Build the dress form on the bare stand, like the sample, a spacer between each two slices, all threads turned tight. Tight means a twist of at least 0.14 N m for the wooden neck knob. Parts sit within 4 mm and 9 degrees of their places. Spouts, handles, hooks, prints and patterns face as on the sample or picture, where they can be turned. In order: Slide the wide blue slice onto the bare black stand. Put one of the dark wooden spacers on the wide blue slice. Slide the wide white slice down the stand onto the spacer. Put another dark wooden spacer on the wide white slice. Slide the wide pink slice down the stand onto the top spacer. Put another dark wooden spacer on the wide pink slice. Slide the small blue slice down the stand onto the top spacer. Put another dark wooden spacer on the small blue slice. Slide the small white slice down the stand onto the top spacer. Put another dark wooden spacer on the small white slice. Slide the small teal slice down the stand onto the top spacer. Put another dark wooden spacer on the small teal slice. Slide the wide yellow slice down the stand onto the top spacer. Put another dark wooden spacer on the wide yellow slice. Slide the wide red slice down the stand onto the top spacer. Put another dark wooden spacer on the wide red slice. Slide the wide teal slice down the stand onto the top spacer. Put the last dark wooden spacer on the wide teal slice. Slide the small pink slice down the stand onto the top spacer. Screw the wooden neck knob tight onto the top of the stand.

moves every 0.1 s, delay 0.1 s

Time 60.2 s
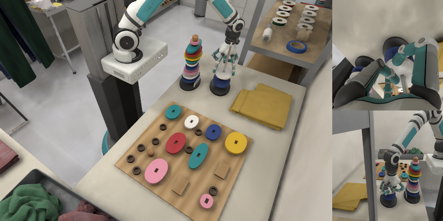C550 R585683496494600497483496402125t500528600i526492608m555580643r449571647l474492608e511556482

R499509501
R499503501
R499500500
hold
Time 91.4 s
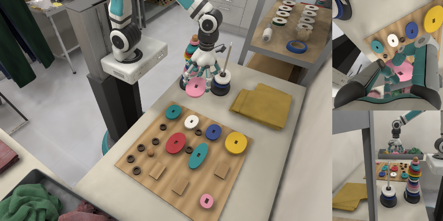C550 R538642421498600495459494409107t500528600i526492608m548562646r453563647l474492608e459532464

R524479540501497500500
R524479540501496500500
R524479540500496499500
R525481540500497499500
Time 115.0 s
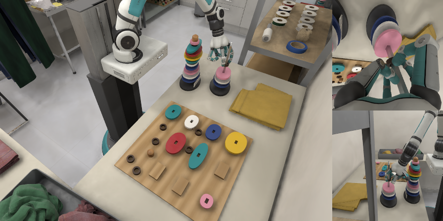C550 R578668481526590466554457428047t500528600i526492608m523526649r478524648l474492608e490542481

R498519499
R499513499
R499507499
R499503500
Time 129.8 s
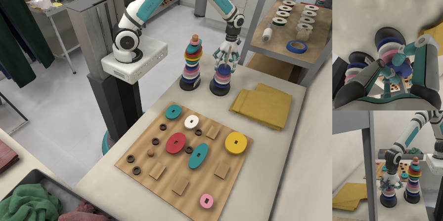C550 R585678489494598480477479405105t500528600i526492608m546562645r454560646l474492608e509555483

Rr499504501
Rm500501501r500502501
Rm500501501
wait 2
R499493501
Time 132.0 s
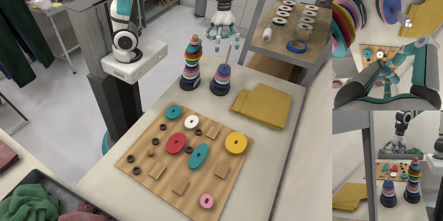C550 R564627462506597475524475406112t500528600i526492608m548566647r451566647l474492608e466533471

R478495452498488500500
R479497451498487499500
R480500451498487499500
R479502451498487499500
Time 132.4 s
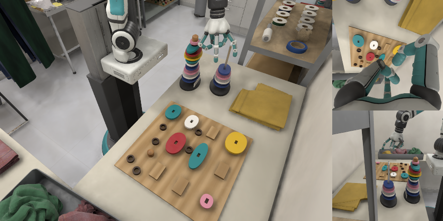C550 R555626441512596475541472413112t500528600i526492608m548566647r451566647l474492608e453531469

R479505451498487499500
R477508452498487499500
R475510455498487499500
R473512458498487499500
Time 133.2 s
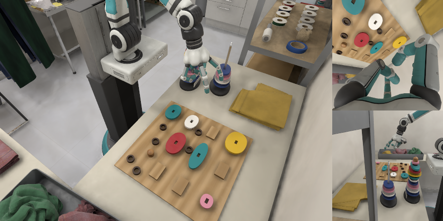C550 R533636404525594478569467436112t500528600i526492608m548566647r451566647l474492608e445531473

R470516478499490499500
R470516481499491499500
R470516482499491499500
R471517484499491499500
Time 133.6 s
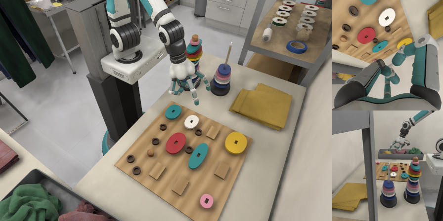C550 R520643395529594481578465448112t500528600i526492608m548566647r451566647l474492608e446531474

R471518486499491500500
R471518486499491500500
R471518487499491499500
R471520487499490499500
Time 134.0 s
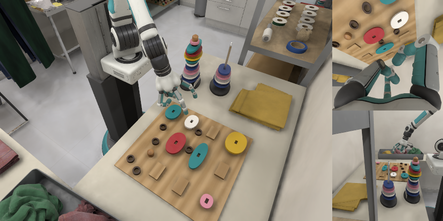C550 R507651388533593485584463459112t500528600i526492608m548566647r451566647l474492608e449531471

R470522488499490500500
R469525488499491500500
R467528488499491499500
R466533488499492499500
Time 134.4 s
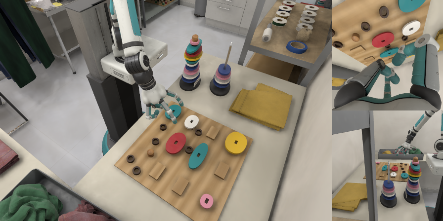C550 R494662383537592489588462472112t500528600i526492608m548566647r451566647l474492608e452532461

R467537489499494500500
R471541491500496500500
R476543493500497500500
R483540495499499501500
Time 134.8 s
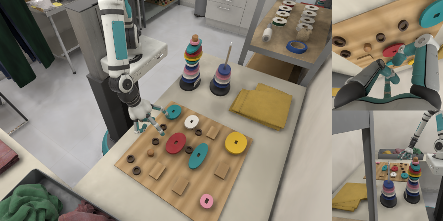C550 R480679379539592492589460479112t500528600i526492608m548566647r451566647l474492608e452535442

R489534498
R495524500
R498516500
R500507501
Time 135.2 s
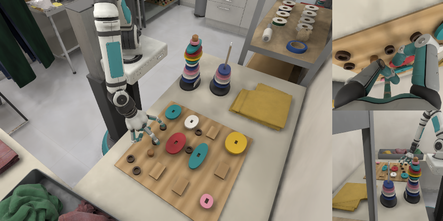C550 R476693378538592491590461480112t500528600i526492608m548566647r451566647l474492608e451542427

R500501501
hold
hold
hold
hold
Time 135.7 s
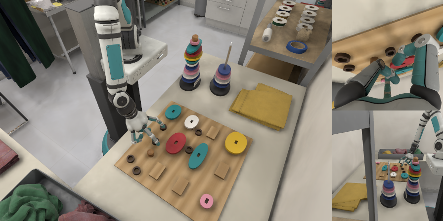C550 R476694378538592491590461480112t500528600i526492608m548566647r451566647l474492608e451543425

R501500501
hold
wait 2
Rm492490502r509488502
Rm490486503r511486503
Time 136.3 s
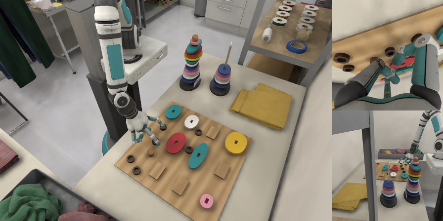C550 R476694378538592491590461480111t500528600i526492608m548566647r451566647l474492608e451543425

Rm490486503r511486503
Rm492488501r509488501
Rm494491500
Rr505494499
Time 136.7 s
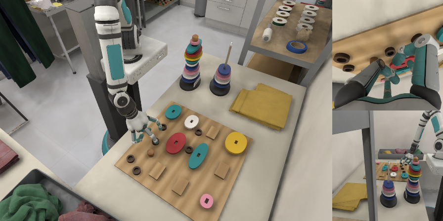C550 R476694378538592491590461480085t500528600i526492608m537550650r464549650l474492608e451543425

Rm496495498r504496498
Rm497496498r503496498
Rm497496498r503496498
Rm498497499
hold
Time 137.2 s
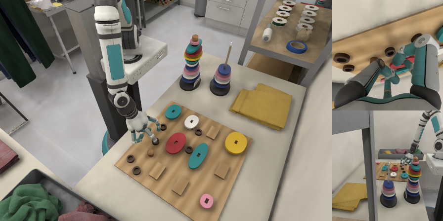C550 R476694378538592491590461480073t500528600i526492608m532543648r469543647l474492608e451543425

hold
R499505501
R499511501
R500516500
R500520500
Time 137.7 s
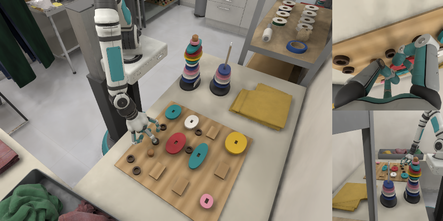C550 R476697378538592491590461480071t500528600i526492608m530542647r470542647l474492608e451545422

R500518501
R499513500
R500509500
R500507501
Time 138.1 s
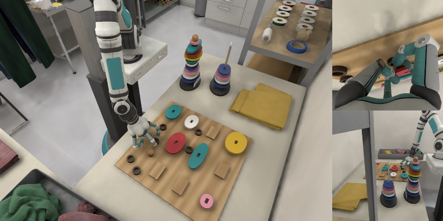C550 R476704378538592491590461480071t500528600i526492608m530542647r470542647l474492608e451550415

R500504501
hold
hold
hold
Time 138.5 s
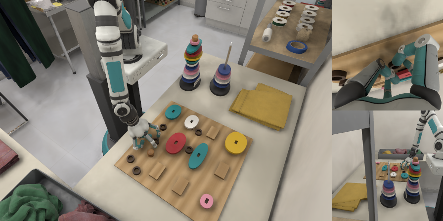C550 R476707378538592491590461480071t500528600i526492608m530542647r470542647l474492608e452552413

Rm494491501r506492501
hold
Rm493491500r506492501
Rm492490499r506491500
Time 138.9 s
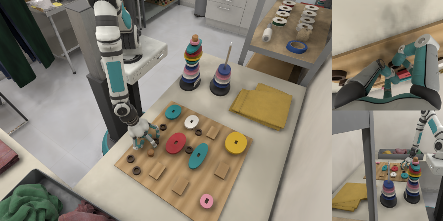C550 R476707378538592491590461480064t500528600i526492608m528537648r473537647l474492608e452552413

Rm492489498r506490499
Rm492489498r507490499
Rm492488497
Rm491489496
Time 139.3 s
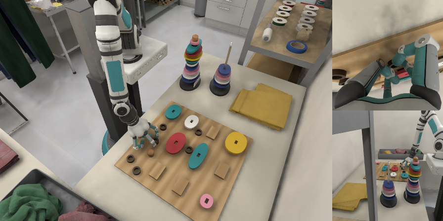C550 R476706378539592491590460480055t500528600i526492608m523531648r476532648l474492608e451551413

hold
Rm492492497r506493498
Rm493495498
Rm494496499
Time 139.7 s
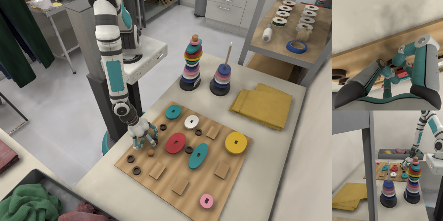C550 R476706378539592491589460480052t500528600i526492608m522527647r476531649l474492608e451551413

Rm494497499r507492497
R499501501
R499496501m494498499r507492497
R499490501
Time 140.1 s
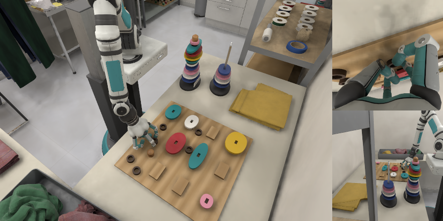C550 R476706378539592491589460480051t500528600i526492608m522527647r476529648l474492608e451551414

R500482500r507498499
R502475501m493498499
R507464501m493497499r507500499
R513456503
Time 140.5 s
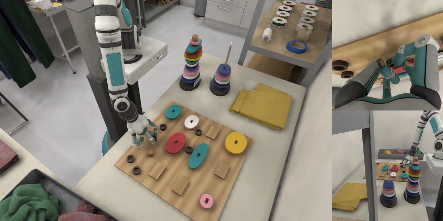C550 R476699378538592491590461480048t500528600i526492608m522526647r476526648l474492608e451546420

R520454505m493497498
R526455505500501500500
R531457507501502499500
R534459508501504499500
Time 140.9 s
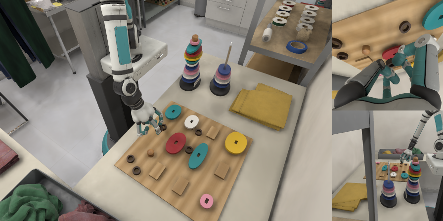C550 R485679379538592490590461480048t500528600i526492608m521523647r476526648l474492608e454536441

R535461509500505499500
R537463511500506499500
R538464513500507499500
R538466513500507499500
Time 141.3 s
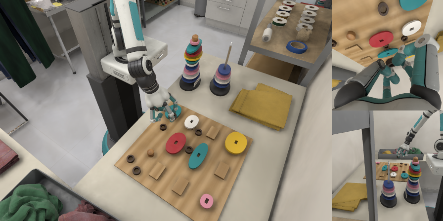C550 R501662383537592488588461473047t500528600i526492608m521523647r476527648l474492608e454532459

R537468515501507498500
R537469516501507498500
R537470518500507499500
R536472520500506499500
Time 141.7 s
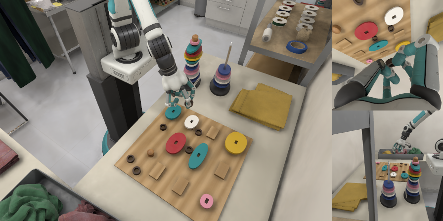C550 R518647390537592484584460464047t500528600i526492608m521523647r476527648l474492608e450531470

R535473522500506499500
R534474524501507499500
R533475527501507498500
R532476530500506498500
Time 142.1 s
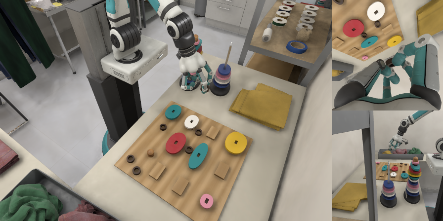C550 R534635400535591480580459456047t500528600i526492608m521523647r476527648l474492608e445531474

R531476533500506499500
R530478536500507499500
R529480538500507499500
R528481540501507499500
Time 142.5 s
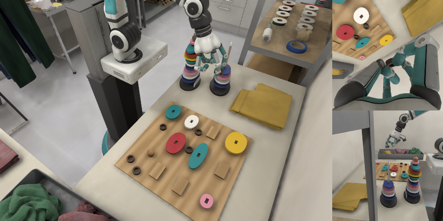C550 R548625414534591475575458449047t500528600i526492608m521523647r476527648l474492608e443532473

R527482543501507499500
R525484544500507499500
R522486545500507499500
R521489547501507499500
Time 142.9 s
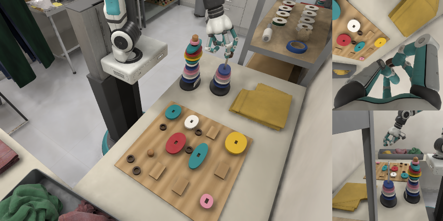C550 R561617433532590471568457441047t500528600i526492608m521523647r476527648l474492608e445531471

R520491548501507499500
R519494548500507499500
R518498549500506499500
R516503549500506499500
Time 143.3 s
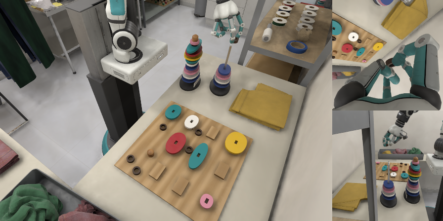C550 R570613455529590467561456434047t500528600i526492608m521523647r476527648l474492608e453531470

R514511548500505500500
R512519544501504500500
R508525532
R504528519500501499500
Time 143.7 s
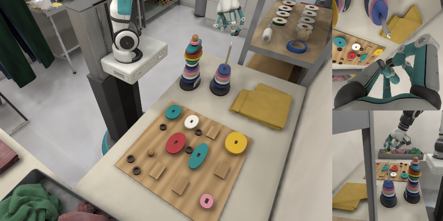C550 R577618476527590465555456429047t500528600i526492608m521523647r476527648l474492608e466533474

R501523509
R499516502
R498507499
hold
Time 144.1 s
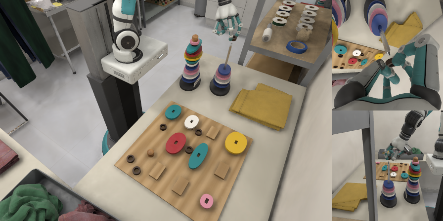C550 R579628482527589464554455429047t500528600i526492608m521523647r476527648l474492608e471534476

R499499500
hold
hold
hold
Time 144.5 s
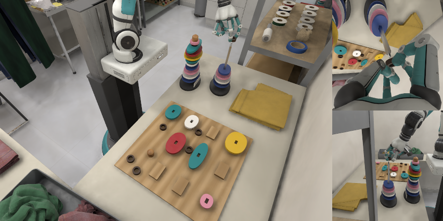C550 R579629482527589464554455429047t500528600i526492608m521523647r476527648l474492608e472534476

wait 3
R498499498
hold
R498499499
hold
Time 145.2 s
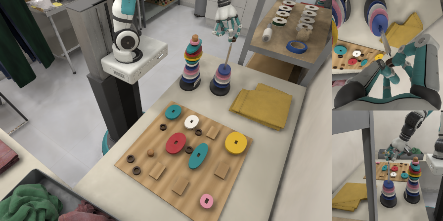C550 R579629481527590465554455429047t500528600i526492608m521523647r476527648l474492608e471534476

hold
R499503500
R499507501500500499500
R499508501
R498508500
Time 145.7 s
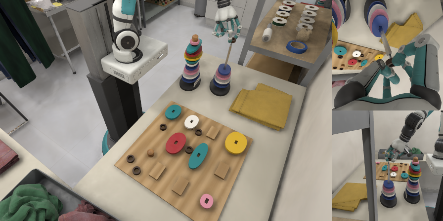C550 R579630482528589464554455429047t500528600i526492608m521523647r476527648l474492608e472534476

R499508499
R499508499
R499508499
R499509500
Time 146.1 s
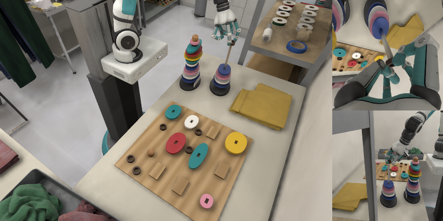C550 R579634482528589464554455429047t500528600i526492608m521523647r476527648l474492608e473534477

R498512500
R498517499
R499525499
R499533499
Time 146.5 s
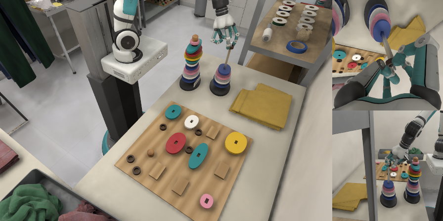C550 R579640482528589464554455429047t500528600i526492608m521523647r476527648l474492608e476535477

R499537500
R499538500
R499537499
R498535499
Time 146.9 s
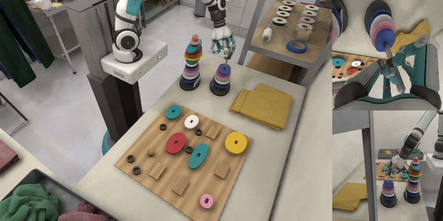C550 R579657482527589464554455429047t500528600i526492608m521523647r476527648l474492608e484539480

R498529500
R499522500m493497498
R499514499m492495497
R499508499m492494497
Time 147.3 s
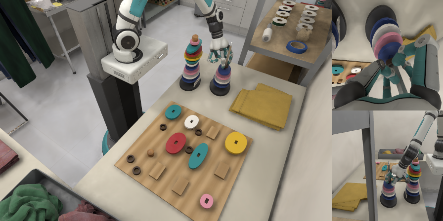C550 R579670482528589464554455429047t500528600i526492608m521523647r476527648l474492608e492543482

R499503500
Rt500499501m493499499r507498498
R498500499m494501499r508496498
hold
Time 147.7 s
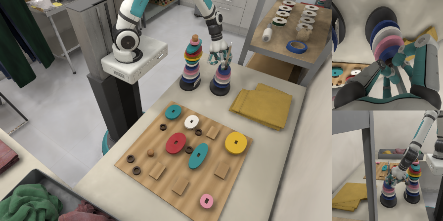C550 R579672482528589464554455429045t500528600i526492608m520518645r476527648l474492608e493543483

hold
Rt500501500m505507500r493510500
Rm508510502r490514502
Rm510513504r490514502
